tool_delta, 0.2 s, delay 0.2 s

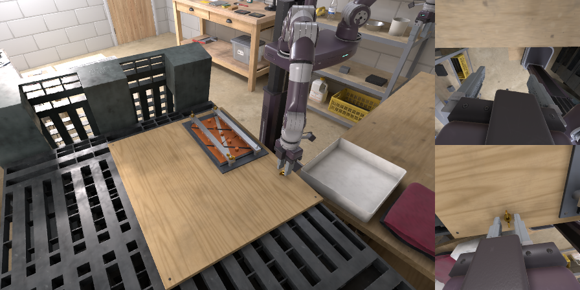R 247 727 703, 0 100 0, -50 0 86, 30. L 1022 465 1381, 0 100 0, -87 0 -50, 94. Base. Camera 1672, -1 65 76, 100 1 0

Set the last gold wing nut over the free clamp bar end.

R499501516500500500500 L500499500500500500500 B500500500
